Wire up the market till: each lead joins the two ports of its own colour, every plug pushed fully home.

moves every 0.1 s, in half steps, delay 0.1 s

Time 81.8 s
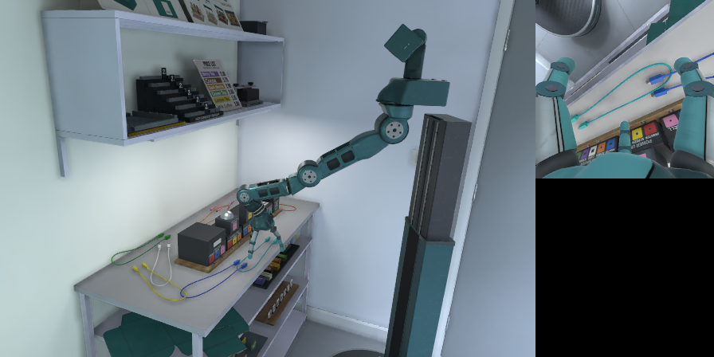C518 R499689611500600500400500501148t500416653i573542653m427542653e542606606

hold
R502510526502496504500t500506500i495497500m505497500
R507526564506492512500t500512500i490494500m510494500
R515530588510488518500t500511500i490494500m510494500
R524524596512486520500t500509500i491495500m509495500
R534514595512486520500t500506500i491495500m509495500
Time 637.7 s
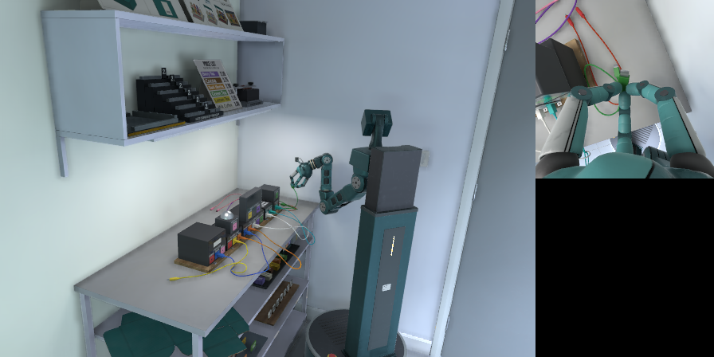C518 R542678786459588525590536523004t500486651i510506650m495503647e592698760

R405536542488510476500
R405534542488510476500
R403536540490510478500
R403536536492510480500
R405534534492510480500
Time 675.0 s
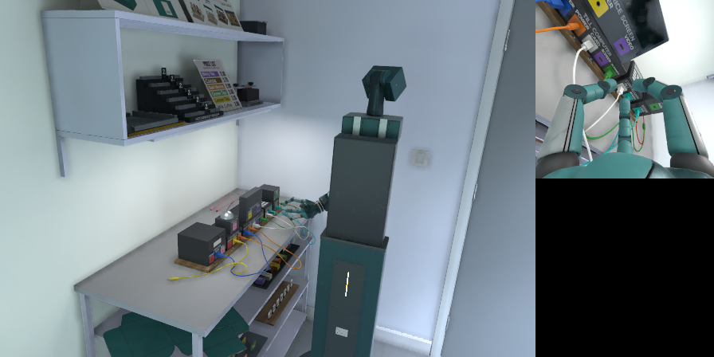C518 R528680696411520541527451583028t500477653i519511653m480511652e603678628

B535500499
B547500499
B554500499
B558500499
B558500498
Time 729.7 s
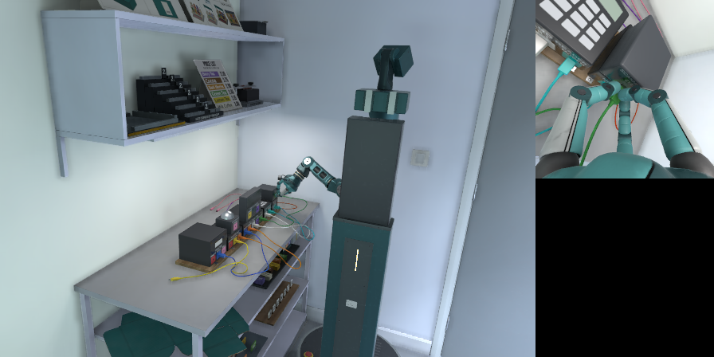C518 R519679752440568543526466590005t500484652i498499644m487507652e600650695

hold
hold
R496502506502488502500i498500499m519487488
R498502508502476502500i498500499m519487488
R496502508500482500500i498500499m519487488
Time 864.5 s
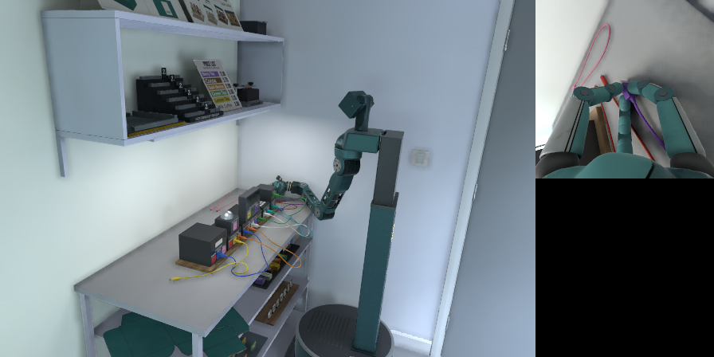C518 R500704807417554511554584493010t500489651i512507653m487507652e583699740

hold
hold
hold
hold
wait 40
R500502498
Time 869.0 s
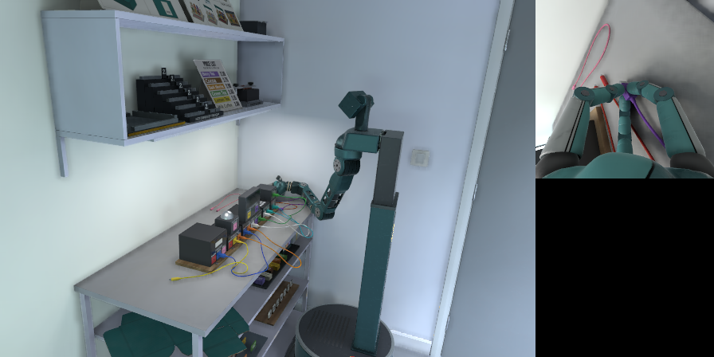C518 R500704807417554511554584493008t500490650i511506652m487508652e583699740

hold
R502502500
hold
R500500500
R500494500
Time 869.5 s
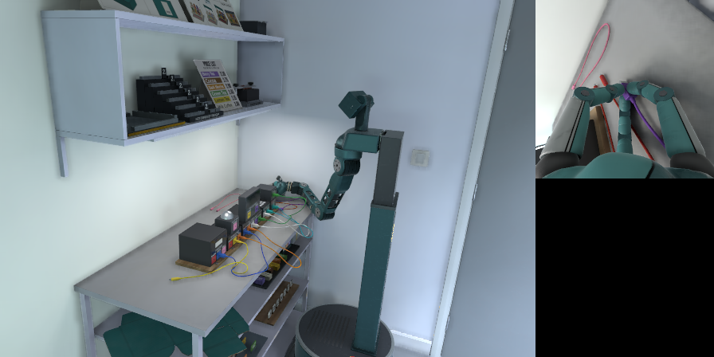C518 R500705807417554510554584493008t500490650i511506652m487507652e583699740

R500488500
R500478500
R500468500
R500458500
R500452500
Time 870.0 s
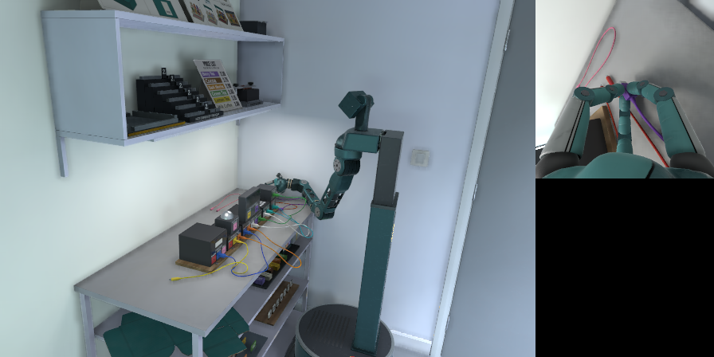C518 R500699807417554510554584493008t500490650i511506652m487507652e583698740

R500468500
R500488500
hold
hold
R502466496
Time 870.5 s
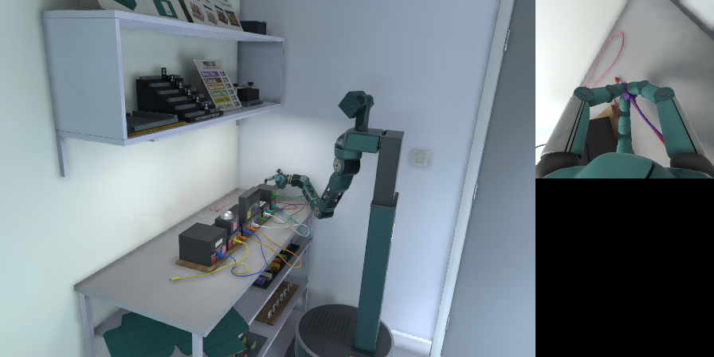C518 R500693807417554510554584493008t500490650i511506652m487507652e582697742

R506434490
R510428486
R512434484
R512436484
R512438482
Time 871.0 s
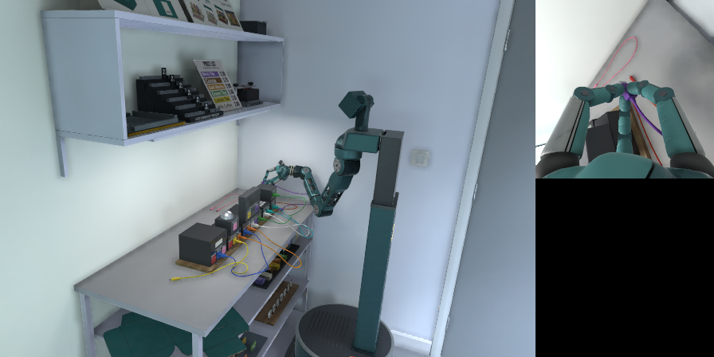C518 R503675803417554511554584493008t500490650i511506652m487507652e581695745

R518436476
R526432470
R529432466
R527438468
R516462480
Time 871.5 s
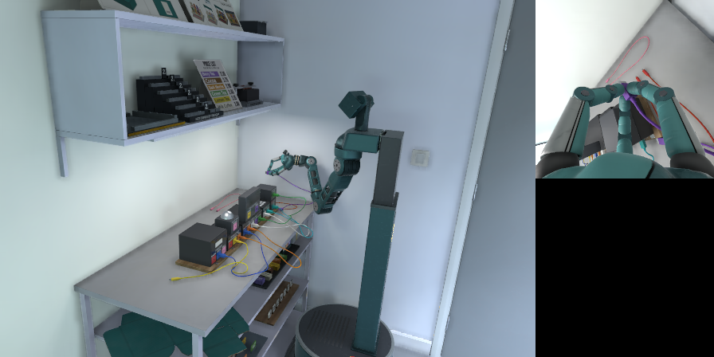C518 R509659796417554511554584493008t500490650i511506652m487507652e581693748

hold
hold
hold
B499500500
B491500500
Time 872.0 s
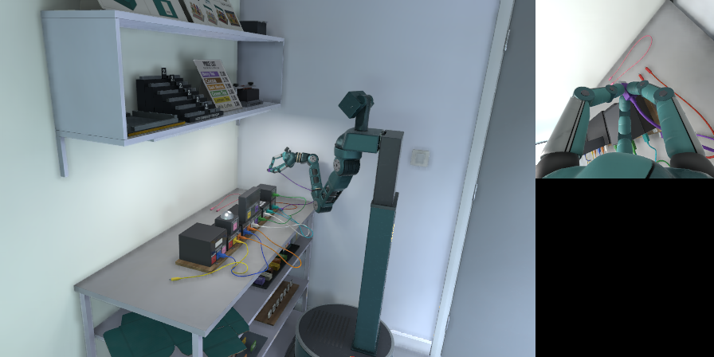C518 R510656795417554510554584493008t500490650i511506652m487507652e581692750

B477500500
B467500500
B468500500
B481500500
B490500500
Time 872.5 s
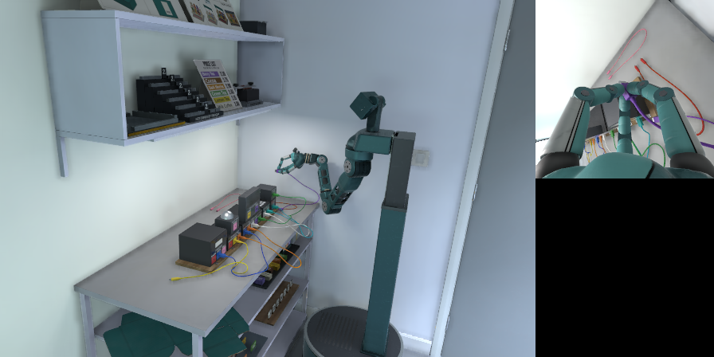C518 R524655789416554511553584493008t500490650i511506652m487507652e592692746

B484500498
B468500496
B455500495
B449500494
B450500494
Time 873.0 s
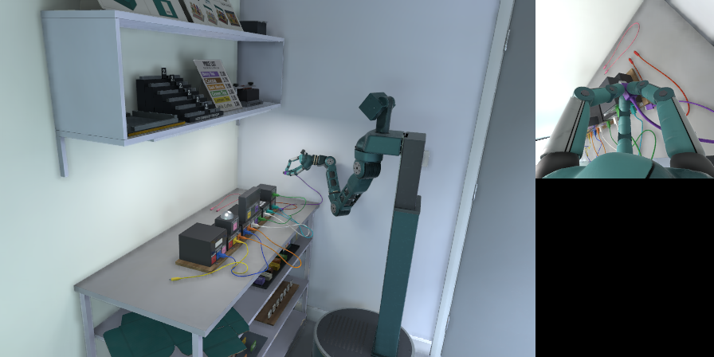C518 R537656785417555511554584493008t500490650i511506652m487507652e606692741

B459500495
B473500496
B489500498
hold
hold
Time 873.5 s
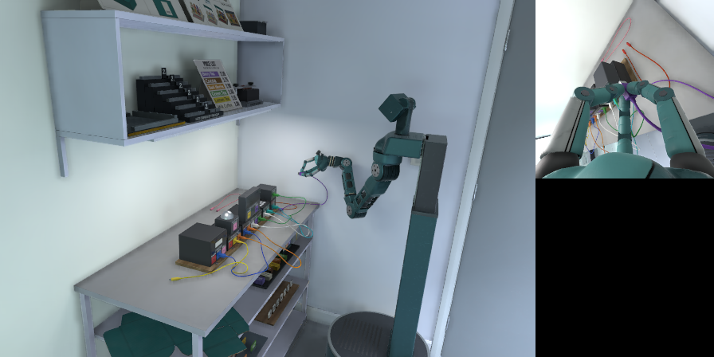C518 R554656781417554513554584492008t500490650i511506652m487507652e624692734

hold
hold
hold
hold
hold
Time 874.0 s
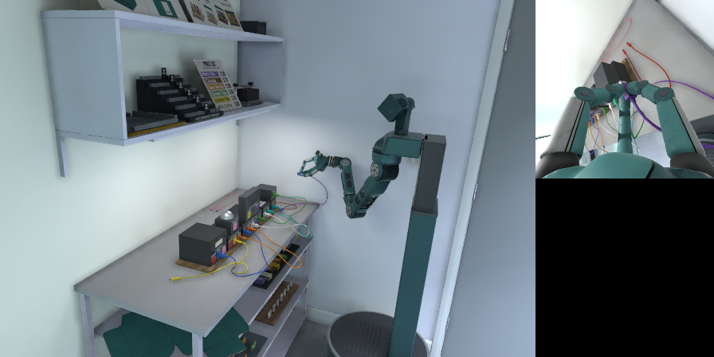C518 R554656781417554512554584492008t500490650i511506652m487507652e624692735

hold
hold
R483510468512500492500
R463520437526498484500
R455524423530498480500
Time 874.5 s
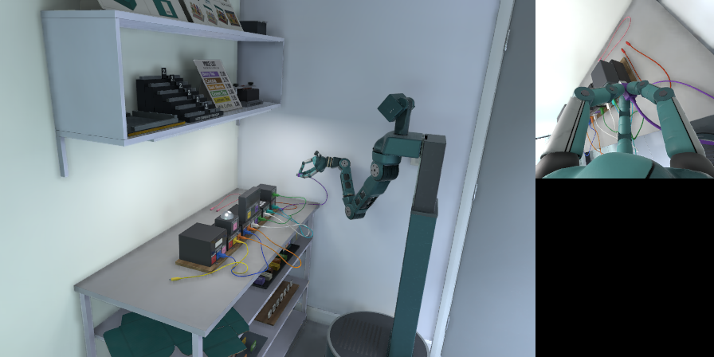C518 R551658776419557516557582497008t500490650i511506652m487507652e623693733

R457524423530498480500
R459524425530498480500
R459524427528496480500
R459522425528496480500
R459524425530498480500
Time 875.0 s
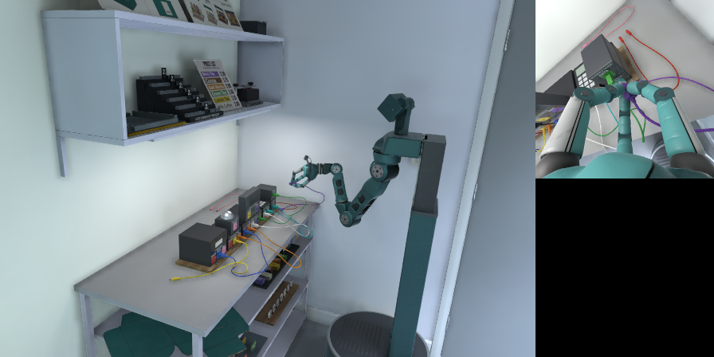C518 R539665756430564532571567521008t500490650i511506652m487507652e614698720

R459524425530498480500
R459524425528496480500
R461526427528496480500
R461526427528498482500
R461524427528498482500
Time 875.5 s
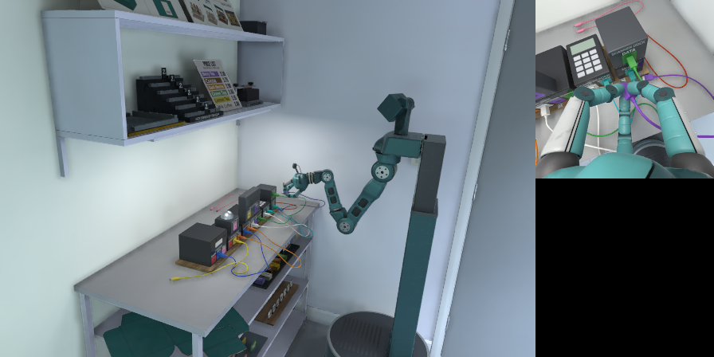C518 R529672736441564549581544539008t500490650i511506652m487507652e607700704

R461524427530496480500
R461526427530496480500
R463526427530498480500
R463526427528498482500
R463526429528498482500
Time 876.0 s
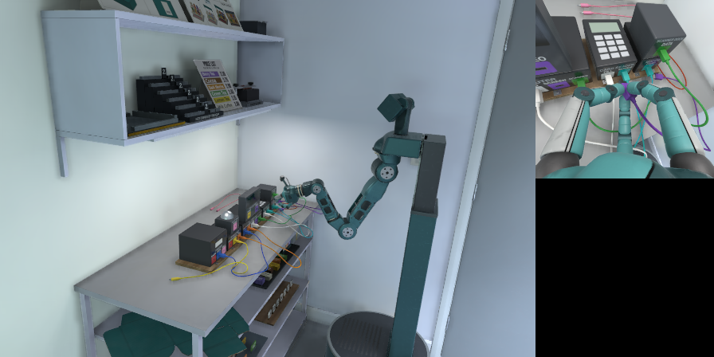C518 R518679716451558566585516550008t500490650i511506652m487508652e603700689

R463530431530498480500
R461532431530496480500
R459536437530496482500
R457544447528496482500
R453556459528496482500
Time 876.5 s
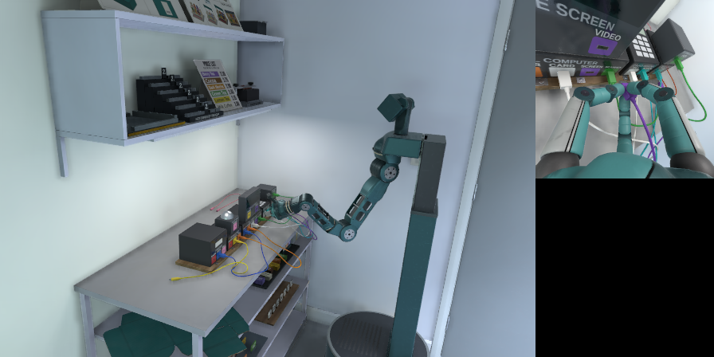C518 R508687699459544580584485552008t500490650i511506652m487508652e599697677

R452558469526496482500
R470538484516496488500
hold
Rm506496497
R502500502500500502500
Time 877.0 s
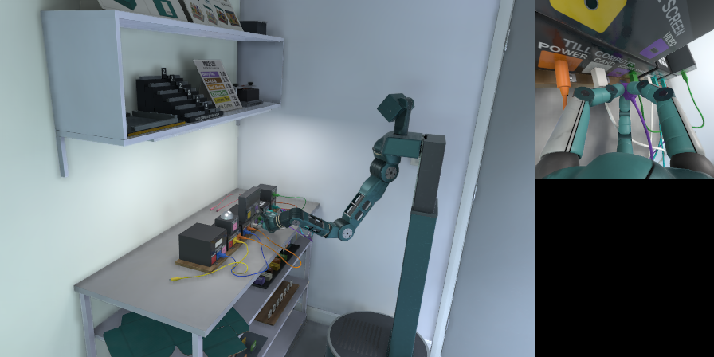C518 R500697693461535585581469550008t500490650i511506652m487508652e595694673

hold
hold
hold
R488498506500500498500
R478498510500500496500t500501500i493496496m507496497
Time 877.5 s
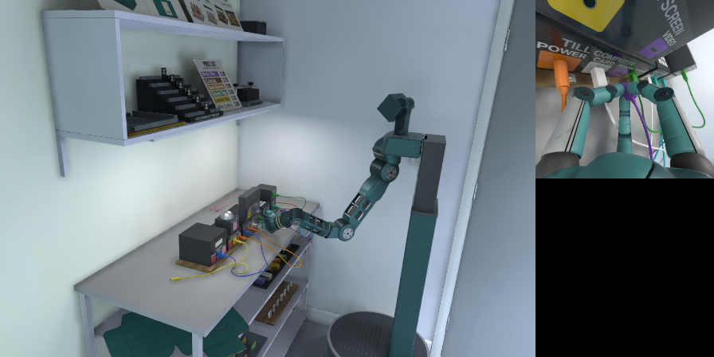C518 R500697693461535585581469550008t500490650i511506652m487507652e596694673

R478500508i492496496
R486504506t500501500
R490502502t500499500i493496496
R494500498t500500501i492495496
R496498500t500501500m508495496
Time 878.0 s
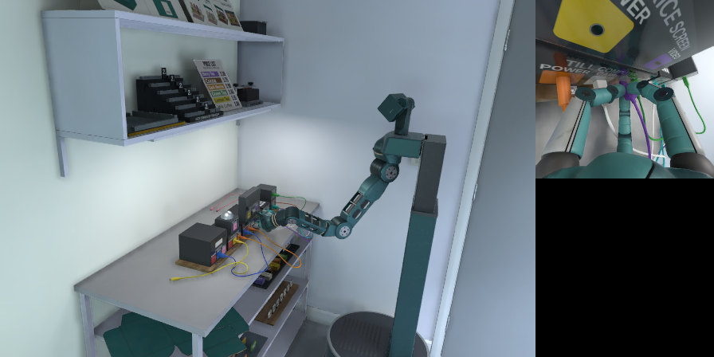C518 R495696695461535585581468550007t500492649i511506652m487508652e592692673

R498496504t500501500
R498498508
R498502508
R498504504
R498502500500498500500
